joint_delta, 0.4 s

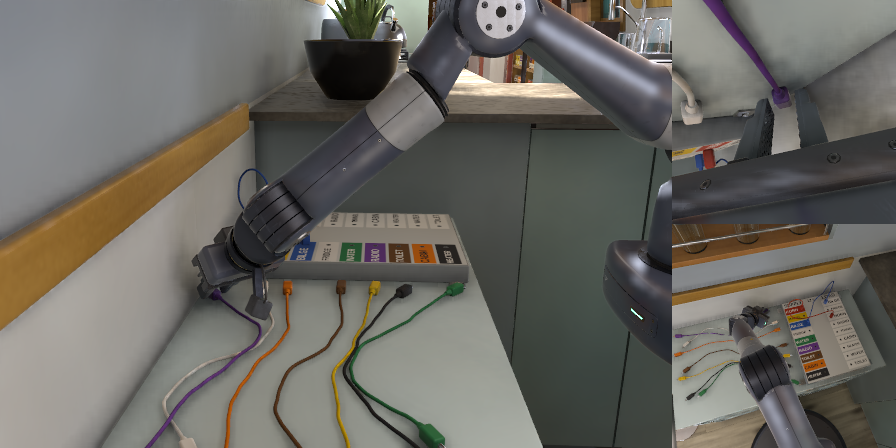R joints -11 70 59 -69 44 -72, 740 -11 19, 52 -56 -65, 73 68 0, 23. Torso joints 382. Base. Camera 514 871 383, 5 -96 -29, -100 -6 0

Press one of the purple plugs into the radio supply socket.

R501498504496495500477 B500500500
